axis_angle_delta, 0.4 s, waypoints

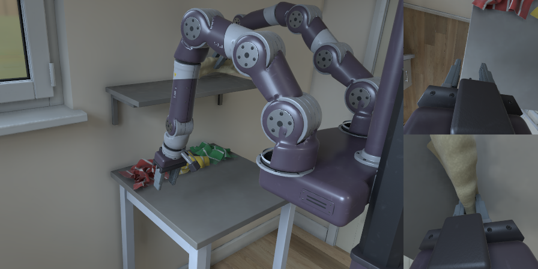R 731 -212 1186, 64 -1 -77, 77 -1 64, 24. L 448 247 884, 30 0 -95, 0 -100 0, 45. Base. Camera -332 803 1407, 70 -63 -35, -66 -75 5

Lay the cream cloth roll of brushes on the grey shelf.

right position: -0.2 0.0 -1.0; rotation: -0.03 -0.67 -0.74 0.7; gripper: 1.9
left position: 0.0 0.0 0.0
base: 0.0 0.0 0.0
